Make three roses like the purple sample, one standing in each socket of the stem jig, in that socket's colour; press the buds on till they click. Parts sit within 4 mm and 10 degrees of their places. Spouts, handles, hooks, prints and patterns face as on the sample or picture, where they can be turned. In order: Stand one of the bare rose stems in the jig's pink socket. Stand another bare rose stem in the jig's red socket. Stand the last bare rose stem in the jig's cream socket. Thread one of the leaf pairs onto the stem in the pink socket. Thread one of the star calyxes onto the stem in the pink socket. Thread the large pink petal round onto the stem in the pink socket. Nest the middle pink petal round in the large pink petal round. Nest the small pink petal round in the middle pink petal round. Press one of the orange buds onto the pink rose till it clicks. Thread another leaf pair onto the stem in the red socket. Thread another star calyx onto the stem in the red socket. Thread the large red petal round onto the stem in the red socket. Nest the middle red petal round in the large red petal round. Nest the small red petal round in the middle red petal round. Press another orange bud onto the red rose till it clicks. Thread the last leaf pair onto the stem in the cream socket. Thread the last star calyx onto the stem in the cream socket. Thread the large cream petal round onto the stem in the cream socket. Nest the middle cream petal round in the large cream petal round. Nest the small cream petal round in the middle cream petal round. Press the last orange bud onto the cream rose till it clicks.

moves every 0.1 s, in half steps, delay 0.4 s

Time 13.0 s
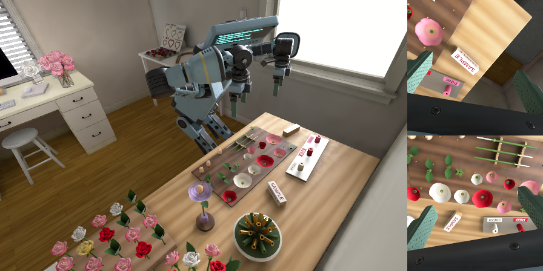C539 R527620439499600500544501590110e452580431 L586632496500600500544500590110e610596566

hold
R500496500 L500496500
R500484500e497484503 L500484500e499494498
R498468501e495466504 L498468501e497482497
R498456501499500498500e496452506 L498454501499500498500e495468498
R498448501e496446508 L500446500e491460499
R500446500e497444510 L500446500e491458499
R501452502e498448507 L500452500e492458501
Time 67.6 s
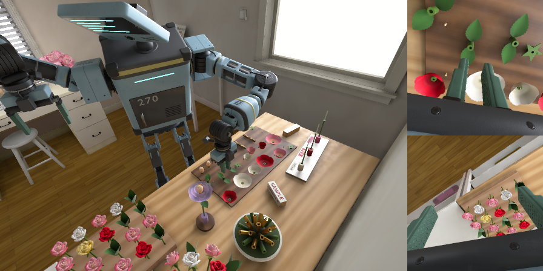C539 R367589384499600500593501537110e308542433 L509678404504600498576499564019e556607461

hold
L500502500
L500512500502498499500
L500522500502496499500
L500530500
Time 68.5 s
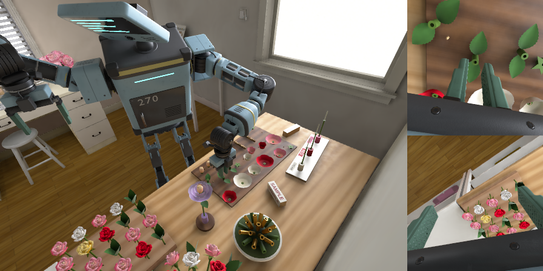C539 R367589384499600500593501537110e308542433 L508685404500600500577500564019e555611461

hold
hold
L501500502500500500489
hold
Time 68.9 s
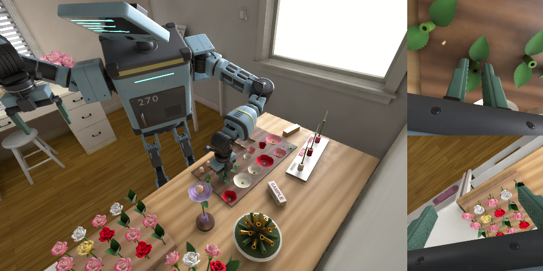C539 R367589384499600500593501537110e308542433 L508689404501600500577500564019e554614461

hold
hold
hold
hold
L500480500
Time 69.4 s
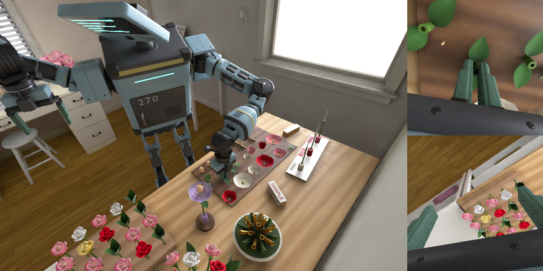C539 R367589384499600500593501537110e308542433 L508689404501600500577500564009e554614461

L502458499
L512444504500508500500e517464505
L525438510500518500500
L550436520500526500500
L574438529500528500500
L587442535500528500500
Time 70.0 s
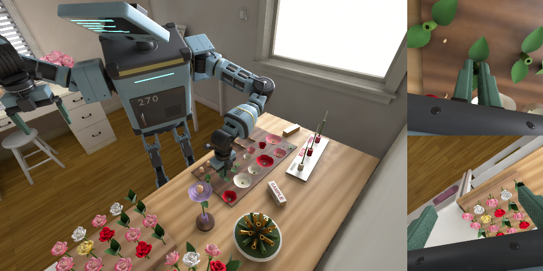C539 R367589384499600501593501537110e308542433 L509682404500600500578500562009e556609462

L589448536502528499500
L591450535502528499500
L590454538502526499500e526466572
L592454537500526500500e521468571
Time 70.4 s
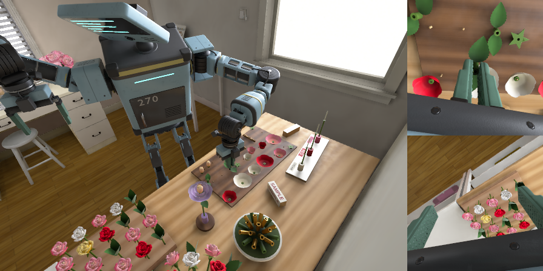C539 R367589384499600500593501537110e308542433 L523668410500600499589500545009e565601474

L594456538500526500500e517474570
L593460539502526499500e512480564
L594458537499524498500
L594460538500524500500
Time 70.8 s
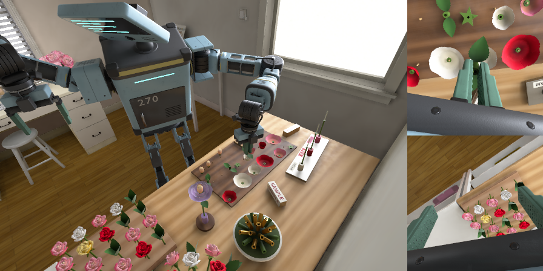C539 R367589384499600500593501537110e308542433 L540659417501600500596500529009e571594489

L596460538500524500500
L594464538502526499500
L596464538501526497500
L596466538499526498500
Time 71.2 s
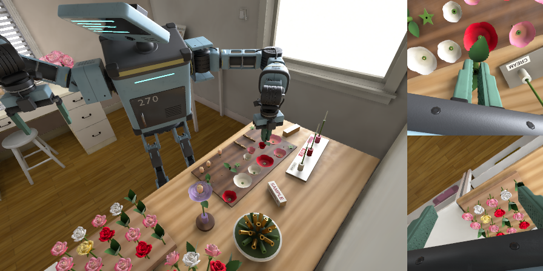C539 R367589384499600501593501537110e308542433 L561650426500600500599500510009e573590503

L597466540500526500500
L597468540502526499500
L597470540501526497500e499488509
L599472539499528498500e500486500
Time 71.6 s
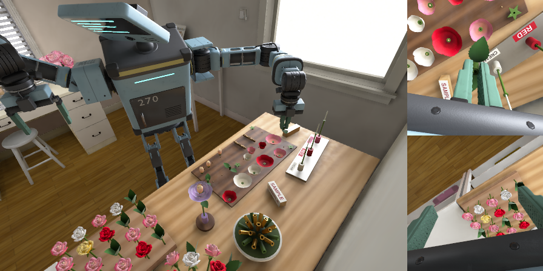C539 R367589384499600500593501537110e308542433 L582642435501600500600499491009e573589512

L599474539500528500500
L600480541502530499500
L599486539501530497500
L594498537499532498500
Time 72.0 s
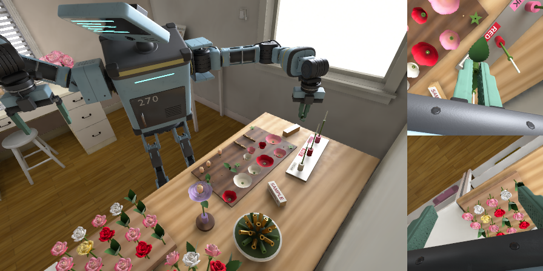C539 R367589384499600500593501537110e308542433 L603635444500600500596500472009e572587513

L586510533499532498500
L561524523501528497500
L533534509501520497500
L514528503501512497500
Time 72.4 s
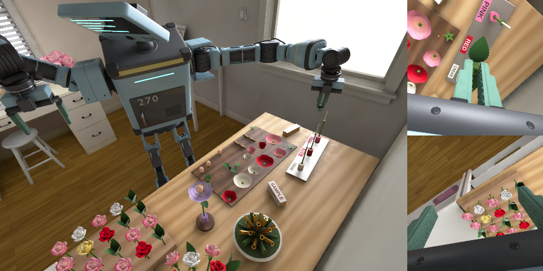C539 R367589384499600500593501537110e308542433 L627631454500600500586500449009e573586507

hold
L500502500500500500500
hold
L499500498
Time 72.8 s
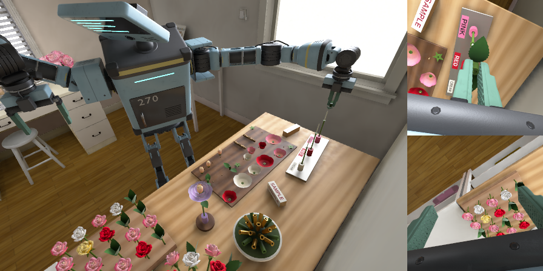C539 R367589384499600500593501537110e308542433 L635636457500600500577500437009e572587501

hold
hold
L498500501
L496504501
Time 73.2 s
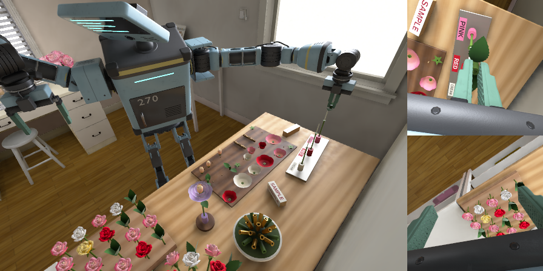C539 R367589384499600500593501537110e308542433 L636637457500600500577500436009e572587501

L495508504
L493508505
L493508505
L494510502
L496512501
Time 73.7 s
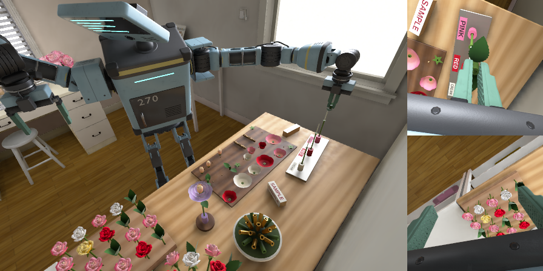C539 R367589384499600500593501537110e308542433 L635637457500600500577500436009e573587502

L500512500
L500510500
L500512500
L500512500
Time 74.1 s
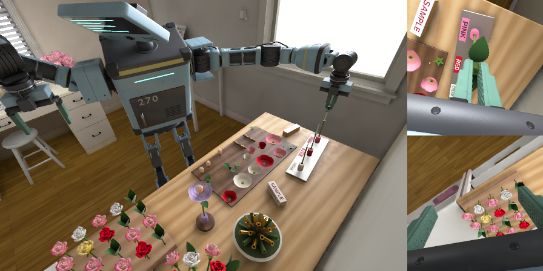C539 R367589384499600500593501537110e308542433 L634639458501600500577500436009e573588505

L500512500
L499510498
L500510500
L500512500
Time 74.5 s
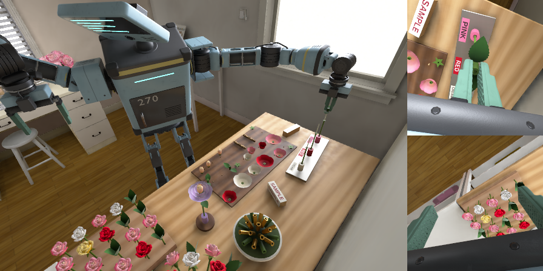C539 R367589384499600500593501537110e308542433 L634642458500600500577500436009e573589505

L500512500
L500512500
L500512500
L500512500
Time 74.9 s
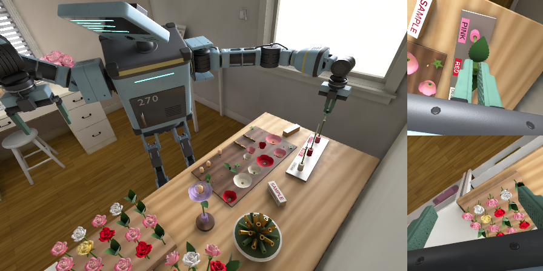C539 R367589384499600500593501537110e308542433 L634644458500600500577500436009e573590505

L500510500
L500510500
L500512500
L500512500
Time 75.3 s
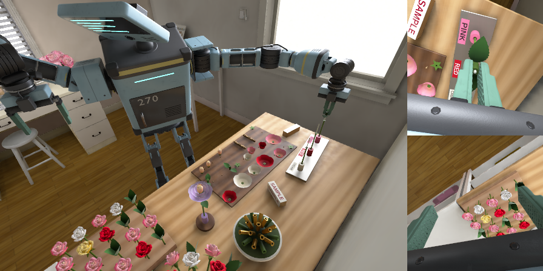C539 R367589384499600500593501537110e308542433 L634647458501600500577500436009e573591505

L500512500
L500512500
L500510500e500496500
L500510500
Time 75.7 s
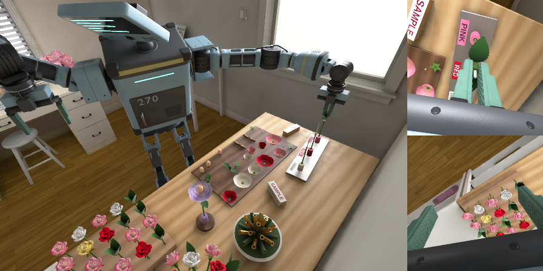C539 R367589384499600500593501537110e308542433 L634649458501600500577500436009e573592505

L500510500
L500510500
L500506500
hold
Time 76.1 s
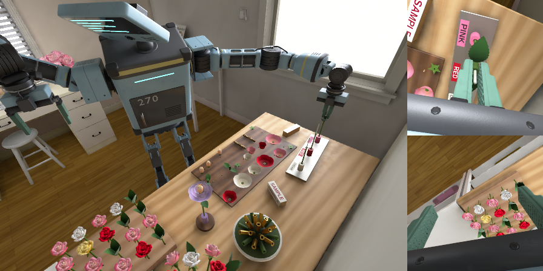C539 R367589384499600501593501537110e308542432 L634652458501600500577500436009e573592504

hold
hold
L500500500500500500510
hold
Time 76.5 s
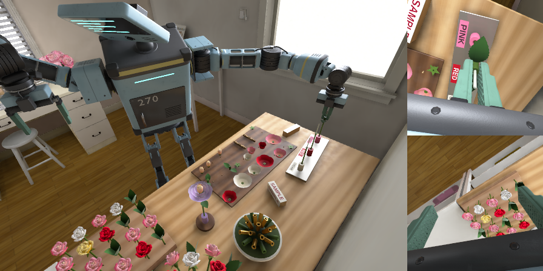C539 R367589384499600500593501537110e308542433 L634653458501600500577500436009e573592504

hold
hold
hold
hold
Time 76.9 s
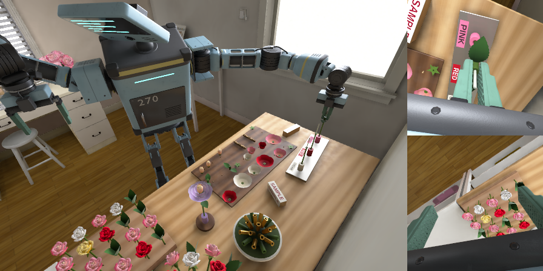C539 R367589384499600500593501537110e308542433 L634653458501600500577500436016e573592504

hold
hold
L500480500
L499456503500496500500
L486434509500488500500
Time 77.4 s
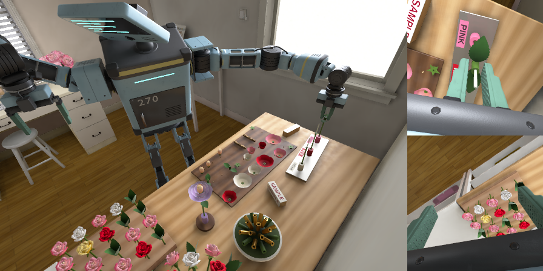C539 R367589384499600500593501537110e308542433 L634653458501600500577500436019e573592504

L469424515500478500500
L446440528500470500500
L428466536500466500526
L416492543500464500500
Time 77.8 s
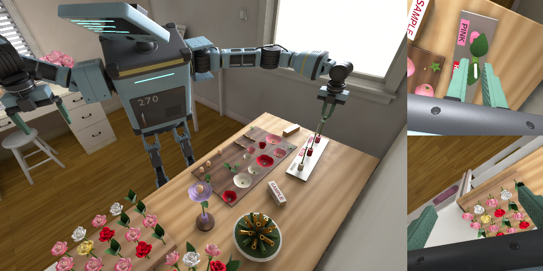C539 R367589384499600500593501537110e308542433 L633645459501600500579500439019e573589507

L406512546501464502500
L405530549499466503500
L406540546499466503500
L408546546501466502500
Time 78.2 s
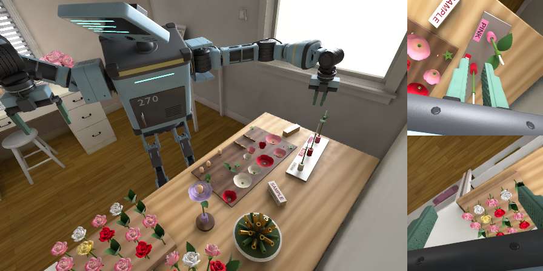C539 R367589384499600501593501537110e308542433 L618636466502600500592498460034e571588526

L412550544501468502500
L414556544499470503500
L414558544499470503500
L416560543499470503500
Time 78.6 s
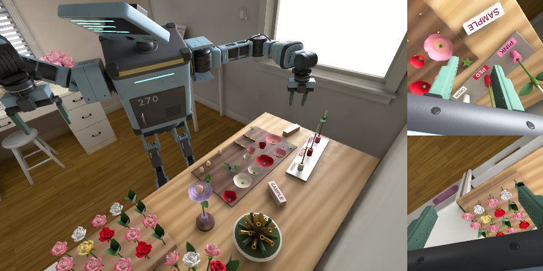C539 R367589384499600500593501537110e308542433 L598644476502600500599498485045e564587545

L417562540501470502500e471494538
L421564539501468502500e474496535
L424566538498468501500e477498525
L430568536500468500500e485496518
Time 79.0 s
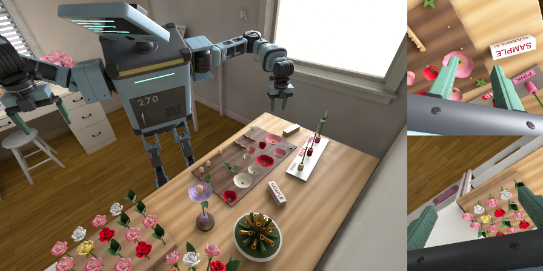C539 R367589384499600500593501537110e308542433 L577658486501600500599499511045e556585557

L435570532501468502500e494500506
L457560522499474503500
L481548511500484500500
L494526502500492500500
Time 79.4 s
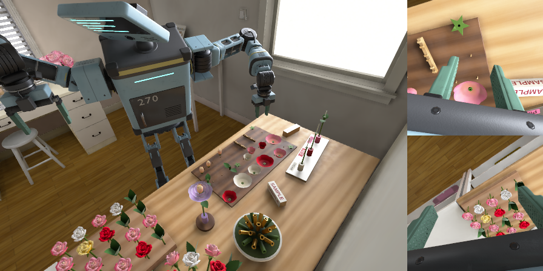C539 R367589384499600501593501537110e308542432 L563671493501600500595499531045e552584562

hold
L500500500
hold
L500502500
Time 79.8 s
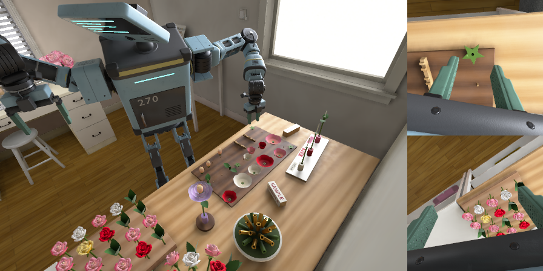C539 R367589384499600500593501537110e308542433 L557681496501600500590499544045e553585561

L500512500
L500522500
L500530500
L498534501
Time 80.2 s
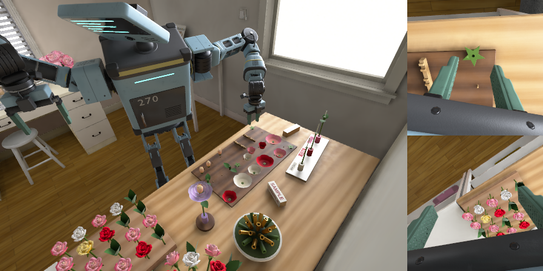C539 R367589384499600500593501537110e308542433 L557681496501600500590499544045e553585561

L500532500
L500526500
L500516500
hold
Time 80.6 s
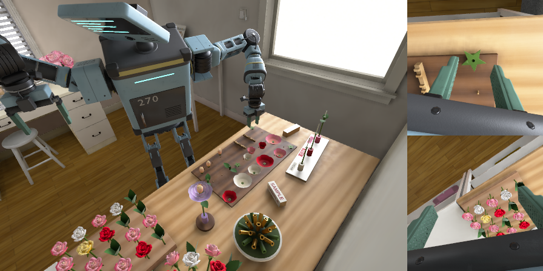C539 R367589384499600500593501537110e308542433 L556687496501600500590499544045e556586557

hold
L500498500500500500497
hold
L500500500500500500497
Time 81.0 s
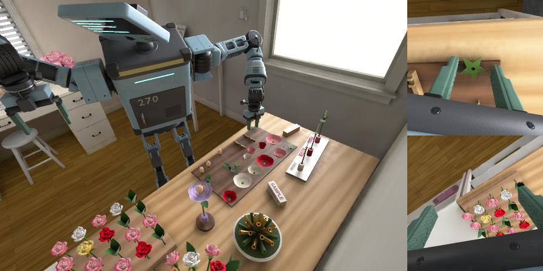C539 R367589384499600500593501537110e308542433 L557691496501600500590499544045e558587555

hold
L500500500500500500497
hold
L500500500500500500497
hold
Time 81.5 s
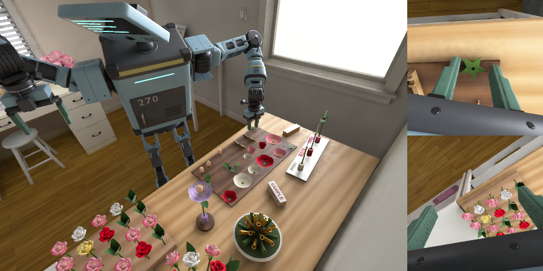C539 R367589384499600500593501537110e308542433 L557691496501600500590499544040e557586555

L500500500500500500497
hold
hold
hold
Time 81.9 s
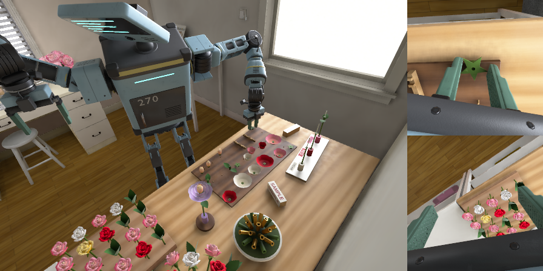C539 R367589384499600500593501537110e308542433 L557691496501600500590499544034e557586555

L500482500e488504515
L505462496
L523444487500502500500
L543436478500504500500
L561434470500506500500
L571436466500506500500
L576438462500506500500
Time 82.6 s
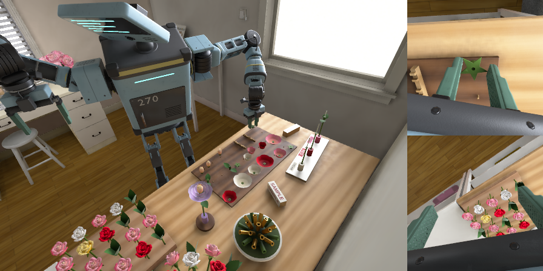C539 R367589384499600500593501537110e308542433 L558685496501600500590500544034e555586559

L578440462500506500500e519512476
L578442462e522514471
L579444461502504499500
L579448459502506499500
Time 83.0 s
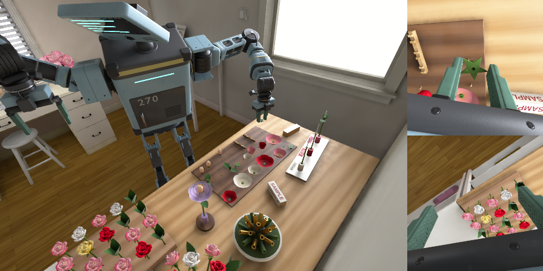C539 R367589384499600500593501537110e308542433 L571671489501600500591500541034e556585557

L581446458499506498500
L581448460499504498500
L581450460500504500500
L583452458500506500500
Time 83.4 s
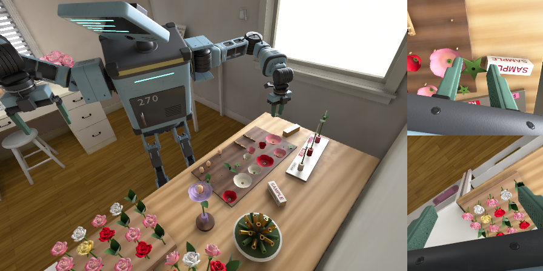C539 R367589384499600501593501537110e308542433 L588658481500600500593500537034e561587549

L583454458499506498500
L585456459501506497500
L587460458501506497500
L579470461
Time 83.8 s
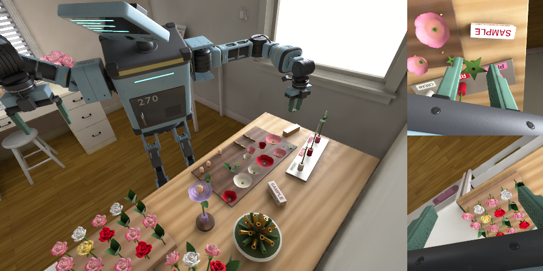C539 R367589384499600500593501537110e308542433 L608645471500600500594500533034e568588536

L573480466501504497500
L556498473501506497500
L534518483
L517522494501502497500
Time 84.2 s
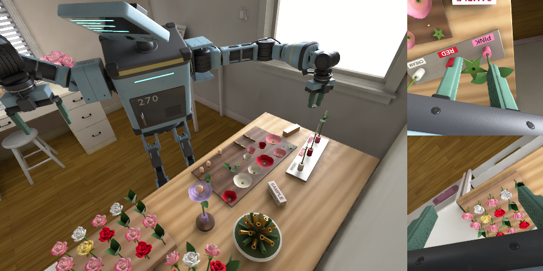C539 R367589384499600500593501537110e308542433 L624637463500600500596500529034e572588516

hold
L503502501
hold
hold
